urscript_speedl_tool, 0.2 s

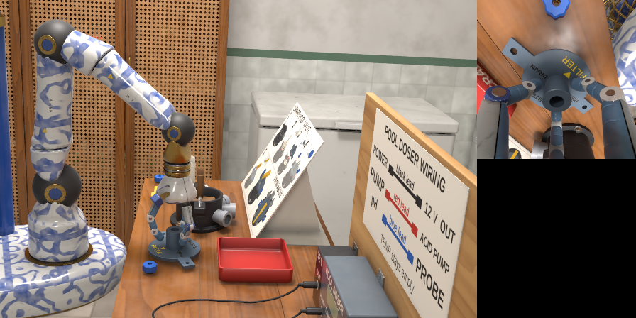R -112 623 1380, 0 100 1, -60 -1 80, 49, tips 0 -32 146, 28 17 147, -28 16 147. Camera 1507, 2 30 95, 100 -6 0

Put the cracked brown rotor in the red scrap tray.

speedl(in_tool([0.000, 0.000, 0.000, 0.00, 0.00, 0.00]), a=5)
rq_move(167)
set_thumb([0.000, -0.003, 0.005])
set_index([0.000, 0.000, 0.000])
set_middle([0.000, 0.000, 0.000])
